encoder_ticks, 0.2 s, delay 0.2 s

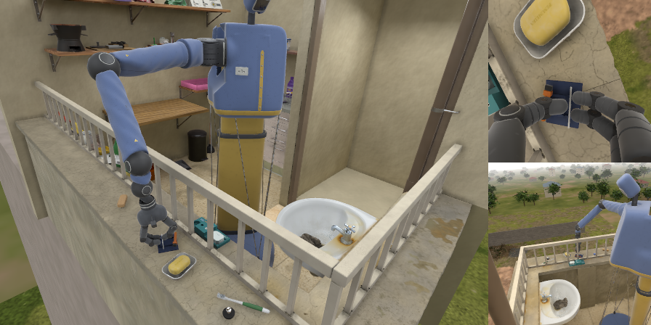R joints 89 48 -131 85 -42 12 -153, 750 -425 863, -3 19 -98, 20 -96 -20, 5, tips 0 -15 159, 15 13 160, -15 13 160. Torso joints 934. Base. Camera 1724 -235 1693, -89 12 -43, 11 99 5
3057,2591,553,3016,1569,2185,312,5,0,-15,159,15,13,160,-15,13,160,934,0,0,2048

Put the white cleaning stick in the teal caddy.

3042,2586,555,3009,1578,2180,312,5,0,-14,159,15,13,161,-15,13,160,934,0,0,2048
